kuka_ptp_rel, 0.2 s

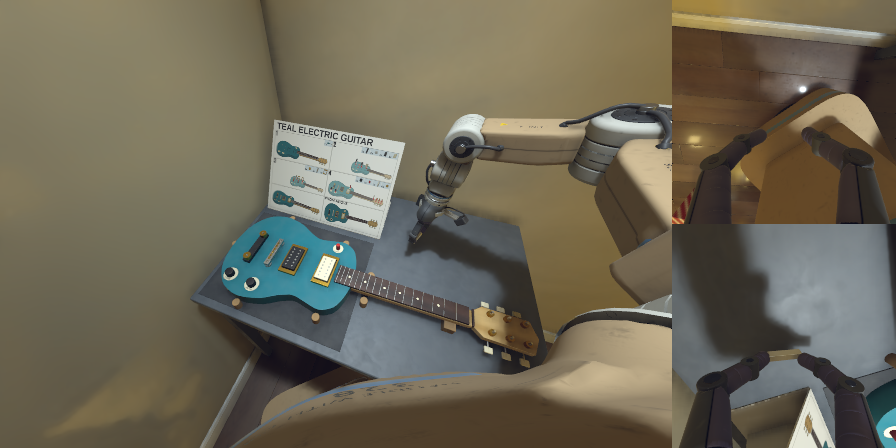R joints 92 53 -106 91 -73 -2 13, 401 -401 826, 3 0 -100, -42 91 -2, 31, tips 0 -24 145, 0 24 146. L joints 16 27 -120 51 1 -20 -97, 50 331 431, 0 0 -100, 84 -54 0, 40, tips 0 28 146, 0 -28 147. Torso joints 481. Base. Head -20 49. Camera 95 -28 1347, 62 -23 -75, -34 -94 0

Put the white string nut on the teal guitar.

R: PTP_REL {A1 5.07, A2 0.10, A3 -5.28, A4 8.46, A5 0.78, A6 1.09, A7 -3.21}
R: GRIP(16.3)
R: SET_thumb({thumb_x 0.0, thumb_y 1.0, thumb_z 0.0})
R: SET_index({index_x 0.0, index_y -2.5, index_z -1.9})
L: PTP_REL {A1 0.07, A2 0.11, A3 -0.01, A4 0.24, A5 -0.01, A6 -0.12, A7 -0.01}
L: GRIP(40.0)
